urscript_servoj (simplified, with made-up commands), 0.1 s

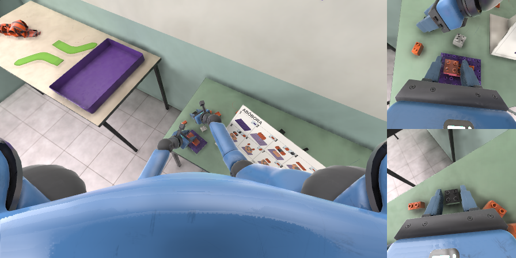R joints -16 10 62 30 -30 139, 593 -8 23, 60 44 -67, 59 -81 0, 43. L joints -20 -15 95 28 -39 141, 432 19 48, 53 -50 -68, -69 -73 0, 46. Torso joints 728. Base. Camera 90 0 891, 41 0 -91, 0 -100 0
right: servoj([-0.2825, 0.1832, 1.0861, 0.5321, -0.5241, 2.4299])
right: rq_move(139)
left: servoj([-0.3455, -0.2614, 1.6569, 0.4902, -0.6766, 2.4626])
left: rq_move(130)
set_torso([0.728])
set_base([0.000, 0.000, 0.0000])

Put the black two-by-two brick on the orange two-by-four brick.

right: servoj([-0.2825, 0.1831, 1.0869, 0.5314, -0.5248, 2.4307])
right: rq_move(228)
set_base([0.000, 0.000, -0.0004])
